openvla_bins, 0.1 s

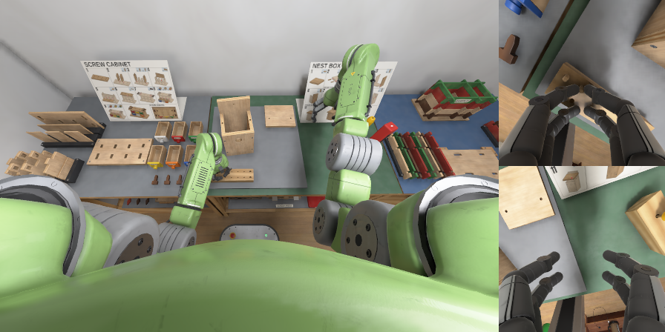R 326 -207 721, -1 42 91, 97 23 -10, 64, tips 18 -40 146, 18 40 146, -18 40 146, -18 -39 146. L -135 35 782, 0 42 91, 82 -52 24, 5, tips 19 10 147, 18 -11 147, -18 -10 147, -18 11 146. Base. Head 0 65. Camera 781, 0 -42 -91

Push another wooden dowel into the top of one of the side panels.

128 128 128 128 128 128 130 128 128 128 128 128 128 128 128 128 128 128 128 128 128 128 128 128 128 8 128 131 128 128 127 128 128 129 128 128 127 128 128 128 128 128 128
